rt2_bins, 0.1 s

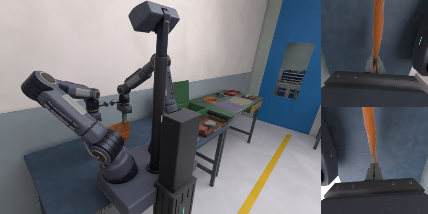R 387 -98 1033, 0 0 -100, 100 0 0, 2. L 387 113 1032, 0 0 -100, -100 1 0, 8. Base. Camera -515 498 1523, 65 -68 -33, -71 -70 6

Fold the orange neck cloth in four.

0 128 128 140 128 128 128 255 128 128 140 128 128 128 244 128 128 128
